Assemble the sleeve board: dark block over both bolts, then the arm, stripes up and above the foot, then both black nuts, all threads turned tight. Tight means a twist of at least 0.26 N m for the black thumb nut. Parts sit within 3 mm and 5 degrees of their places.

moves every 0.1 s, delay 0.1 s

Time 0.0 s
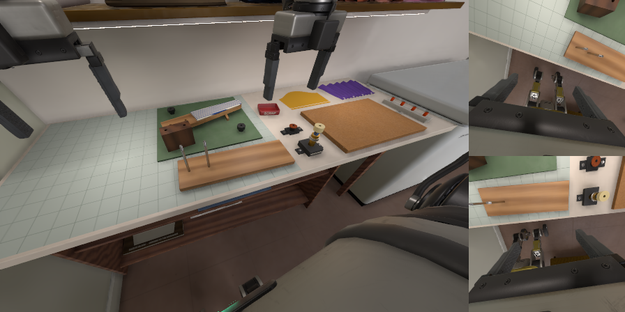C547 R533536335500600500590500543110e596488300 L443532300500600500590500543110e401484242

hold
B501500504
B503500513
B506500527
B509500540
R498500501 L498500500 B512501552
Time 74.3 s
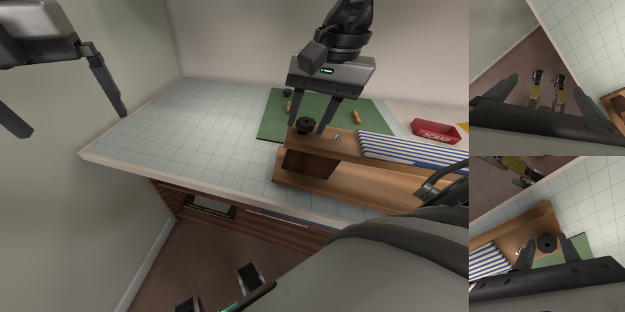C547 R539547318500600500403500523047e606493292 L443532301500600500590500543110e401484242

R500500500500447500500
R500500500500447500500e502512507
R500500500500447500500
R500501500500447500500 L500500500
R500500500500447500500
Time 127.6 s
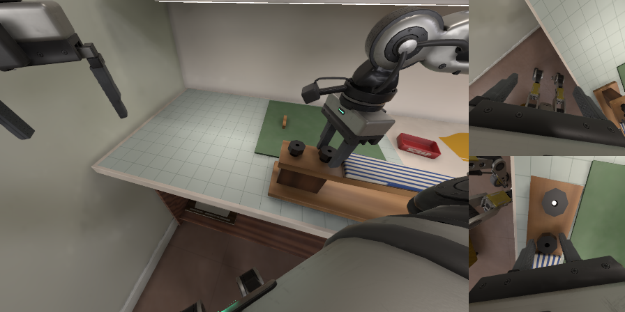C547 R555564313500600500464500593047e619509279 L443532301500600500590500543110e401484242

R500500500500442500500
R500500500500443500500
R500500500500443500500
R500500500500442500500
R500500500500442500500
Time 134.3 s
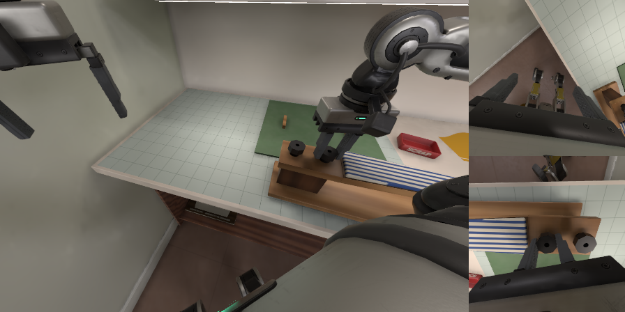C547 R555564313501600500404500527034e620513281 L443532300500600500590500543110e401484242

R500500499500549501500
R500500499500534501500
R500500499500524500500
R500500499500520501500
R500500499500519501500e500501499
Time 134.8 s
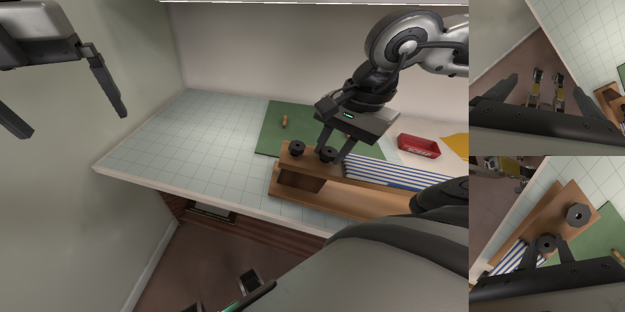C547 R555564313501600500444500583034e619510280 L443532301500600500590500543110e401484242

R500500499500519500500
R499500499500527500500
R499500499500542500500
R500500499500540500500
R500500500500522500500
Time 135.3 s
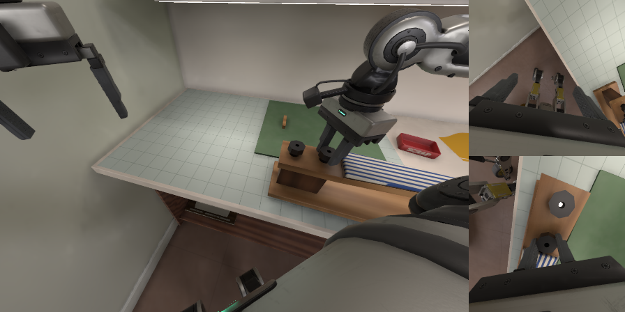C547 R555564313500600500496500600034e619509280 L443533301500600500590500543110e401484242

hold
hold
R499500500500500500513
hold
hold
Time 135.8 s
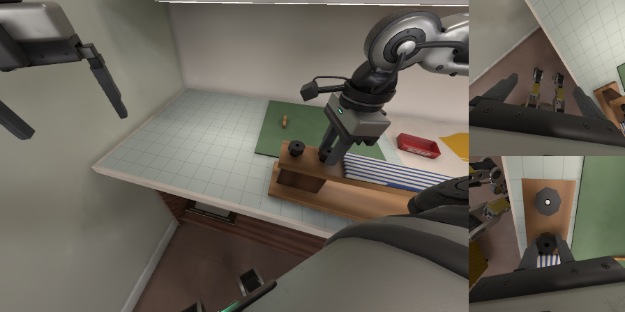C547 R555564313500600499507501600047e619509280 L443533301500600500590500543110e401484242

hold
R501500500500496500500
R501500500500476500500
R500500500500455500500
R500500500500445501500
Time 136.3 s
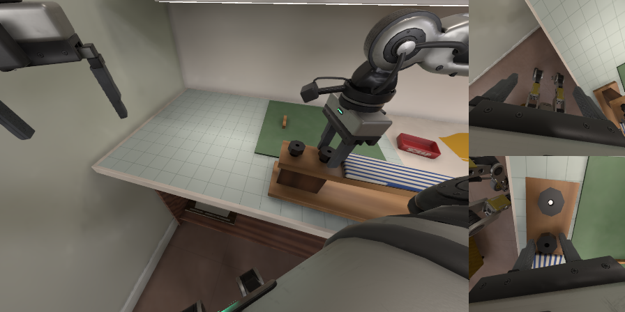C547 R555564313500600500484500599047e619510280 L443533301500600500590500543110e401484242

R500500500500443501500
R500500500500442500500
R500500500500442500500
R500500500500443500500
R500500500500443500500
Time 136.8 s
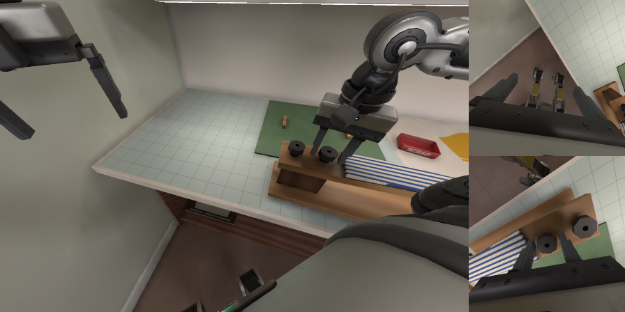C547 R555564313500600499403500525047e620514281 L443533301500600500590500543110e401484242

R500500500500442500500
R500500500500442501500
R500500500500442501500
R500500500501443500500
R500500500501443500500
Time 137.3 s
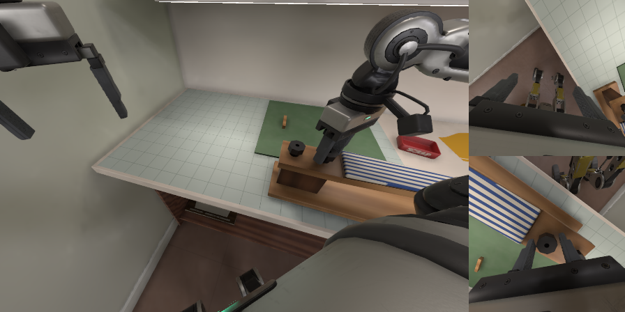C547 R555564313500600500431500428047e620515281 L443533301500600500590500543110e401484242

R500500500500442500500
R500500500499442500500
R500500500500443500500
R500500500500443500500
R500500500500442500500
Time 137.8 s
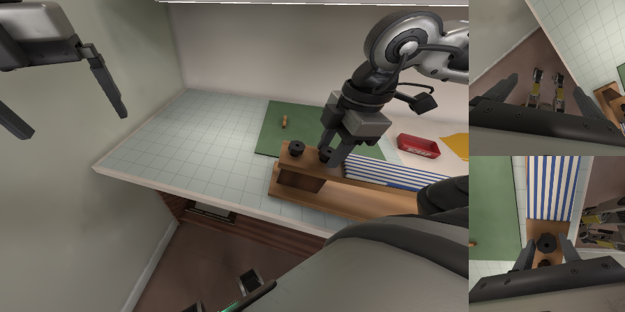C547 R555564313500600500529500404047e620517282 L443533301500600500590500543110e401484242

R500500500500442500500
R500500500500443500500
R500500500500443500500e501505501
R500500500500442500500
R500500500500442500500
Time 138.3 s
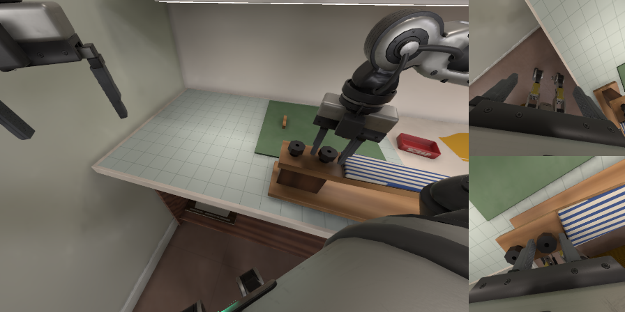C547 R555564313500600500598500478047e620519282 L443533301500600500590500543110e401484242

R500500500499442500500
R500500500499443500500
R500500500500447500500
R500500500500466500500
R500500500500487500500
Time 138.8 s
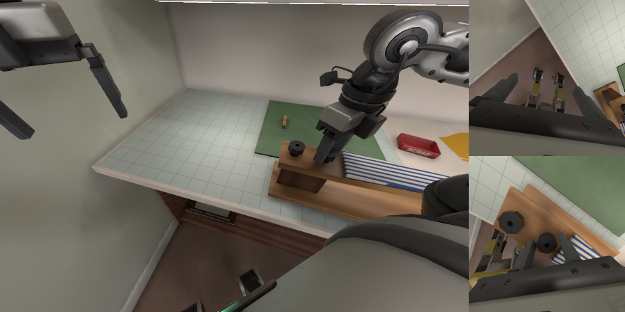C547 R555564313500600500577500564047e620519283 L443532301500600500590500543110e401484242

hold
hold
R500500500500500500477
hold
hold
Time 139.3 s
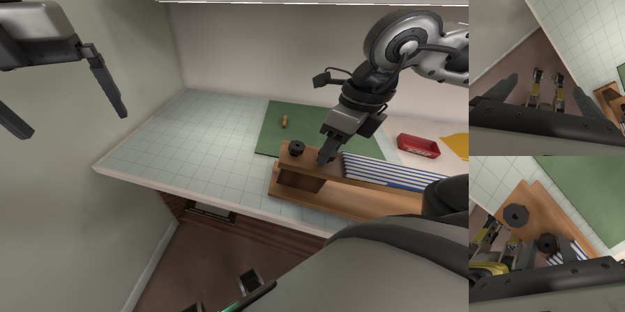C547 R555564313500600499575500566034e620519283 L443532301500600500590500543110e401484242

hold
R500500499500504500500
R500500499500523500500
R500500499500544500500
R500500500500555500500
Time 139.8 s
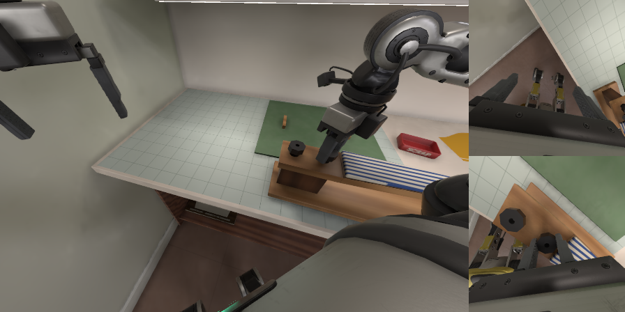C547 R555564313500600500596500529034e620519283 L443532301500600500590500543110e401484242

R500501500500557500500
R500501500500557500500e500499499
R500501499500557500500
R500501499500557500500
R500501499500557500500
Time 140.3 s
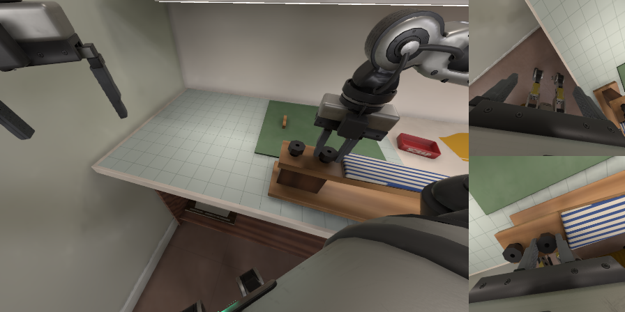C547 R555564313499600500580500439034e620518282 L443533301500600500590500543110e401484242

R500501500500556500500
R500501500500556500500
R500502500500557500500e499501501
R500502500499557500500
R500502500499557500500
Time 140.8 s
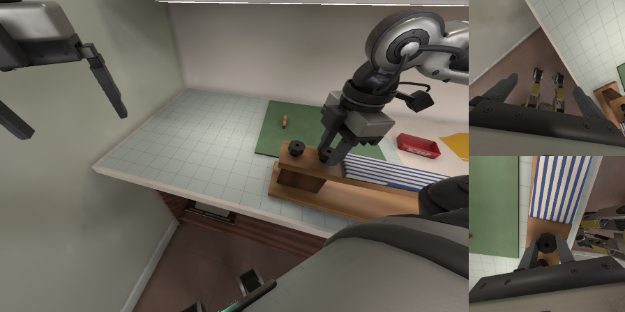C547 R555564313500600501478500402034e620517282 L443533301500600500590500543110e401484242

R500502500499557500500
R500502500499557500500
R500503500499557500500
R500503500499557500500
R500503500499557500500
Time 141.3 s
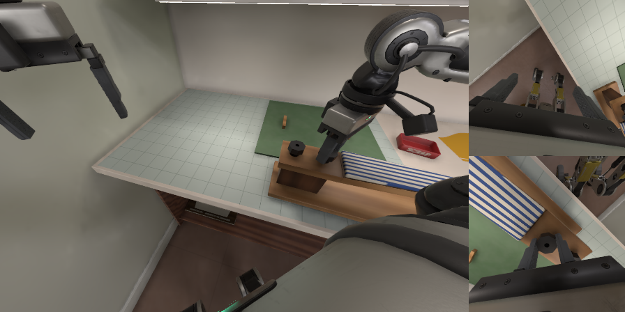C546 R555564313500600501408500460034e620515281 L443533301500600500590500543110e401484242

R500504500499557500500
R500504500499555500500
R500504500499545500500e501498499
R500505500499533500500e501498499
R500505500499518500500e501500500
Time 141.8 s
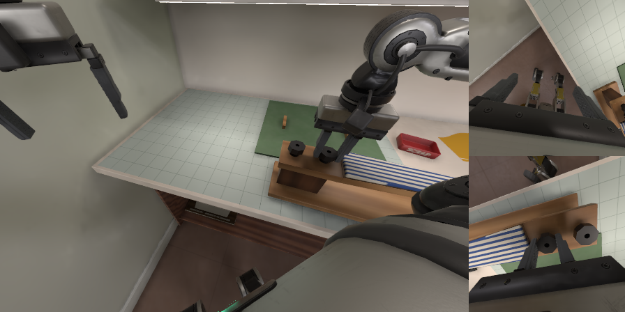C546 R555564313501600500412500548034e620513281 L443533301500600500590500543110e401484243

Re500499500
hold
hold
R500505500500507500500
R500505500500516500500
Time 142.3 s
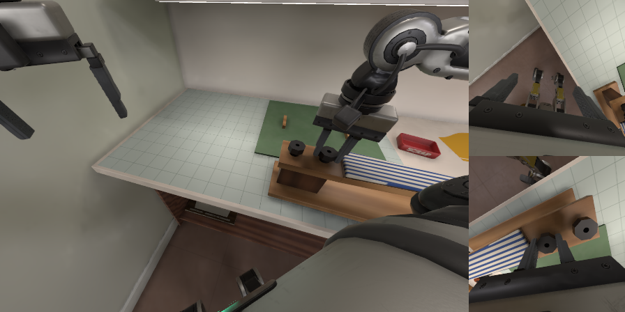C546 R555564313501600500417500556034e620512281 L443532301500600500590500543110e401484242

R500505500500521501500e500501499
R500505500500523501500e500501499
R500504500500521500500e500497499
R500504500500517500500e500495498
R500504500500512501500e500497497
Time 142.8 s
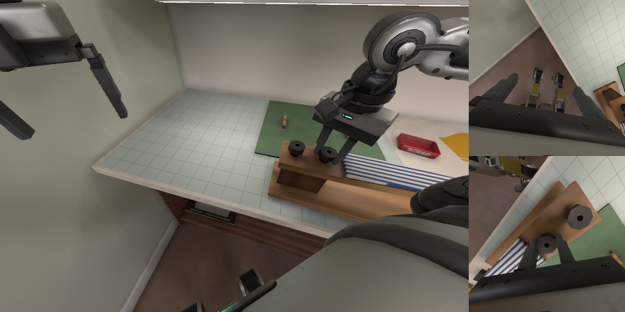C547 R555564313500600500440500580034e620512281 L443532301500600500590500543110e401484242

R500504500500508500500e500500500
hold
hold
R500504500500502500500
hold
hold
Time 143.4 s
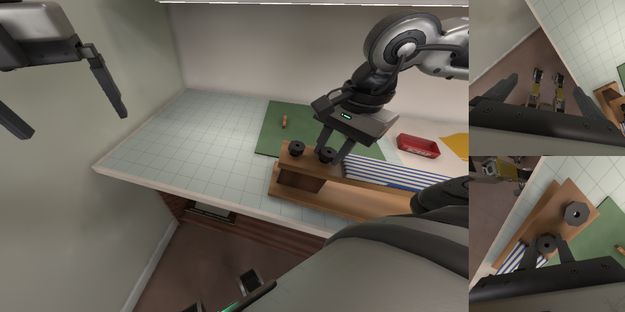C547 R555564313500600500444500583034e620512281 L443533301500600500590500543110e401484242

R500500500500500500500
hold
hold
hold
R500500501500499500512
hold
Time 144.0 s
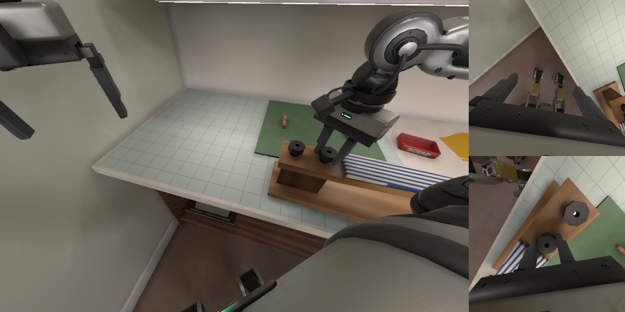C547 R555564313500600500445500583034e620512280 L443532301500600500590500543110e401484242

hold
hold
R500499500
R500496500500501500500
R500490500
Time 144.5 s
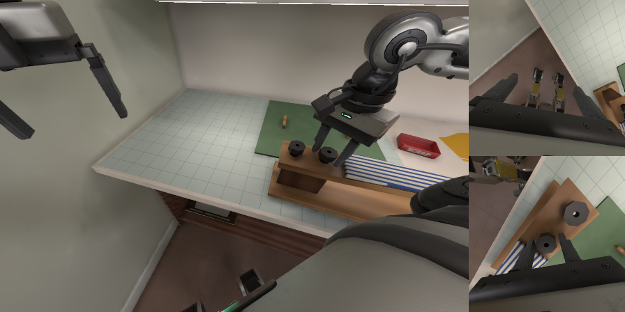C547 R555563313500600500444500583046e620512280 L443532301500600500590500543110e401484242

R500482499
R497479498
R491483495e495510517
R486488492e493509521
R485489490e491494515
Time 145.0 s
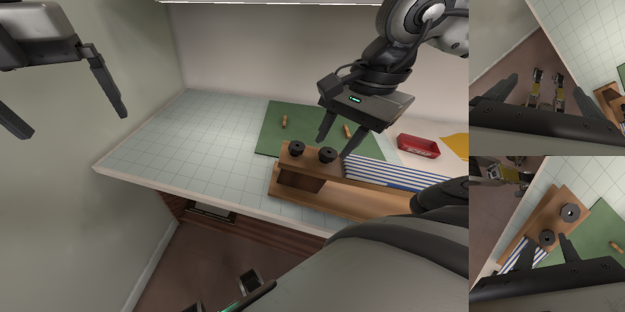C547 R552555311500600500445500583046e618515286 L443533301500600500590500543110e401484242

R484488489e492471502
R483486489e490457494
R482485489
R481483488
R482483489
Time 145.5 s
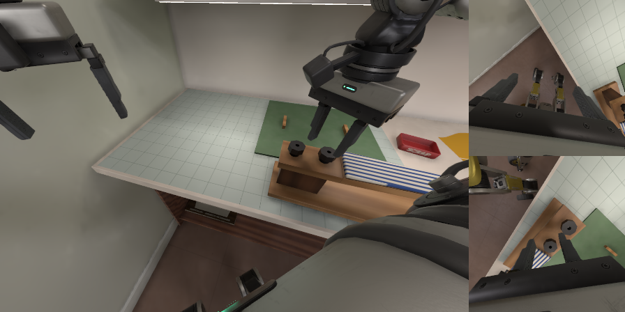C547 R544548305500600500445500583046e612496285 L443533301500600500590500543110e401484242

R487489492
R493496495
hold
hold
R500500500
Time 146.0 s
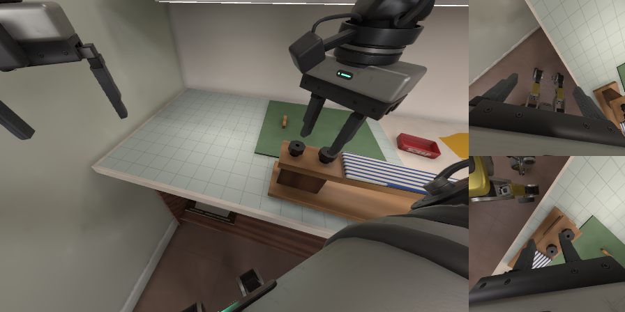C547 R539544302500600500445500583046e609490284 L443533301500600500590500543110e401484242

hold
hold
hold
hold
hold
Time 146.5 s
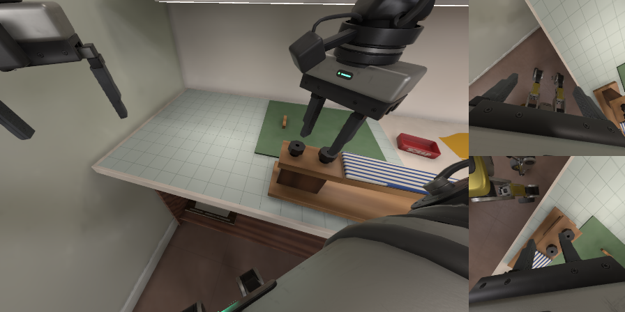C547 R539544302500600500445500583046e609490284 L443533301500600500590500543110e401484242

hold
hold
hold
hold
hold
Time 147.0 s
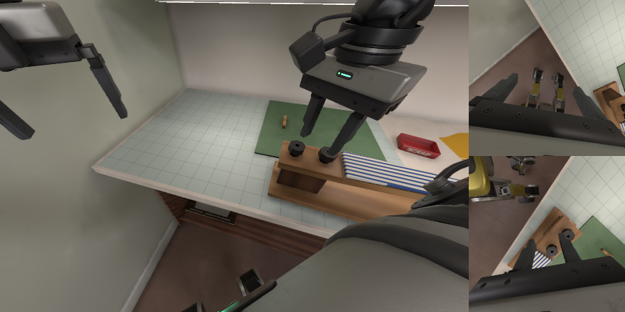C547 R539544302500600500445500583046e609490284 L443533301500600500590500543110e401484242

done
